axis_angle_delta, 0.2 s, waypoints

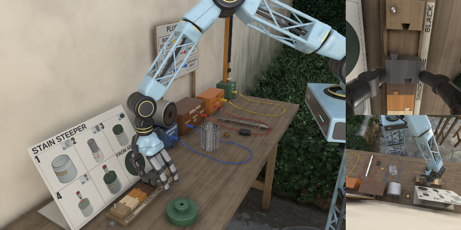R 748 238 65, -4 2 -100, -94 35 5, 49, tips 0 -38 175, 30 95 176, 0 35 178, -30 95 176. Camera 452 1069 690, 21 -89 -40, -97 -22 -3

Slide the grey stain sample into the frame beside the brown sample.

position: 0.1 0.0 -0.1; gripper: 3.4; thumb: 0.0 2.0 -0.6; index: 0.0 0.0 0.0; middle: 0.0 -3.0 -1.0; ring: 0.0 0.0 0.0
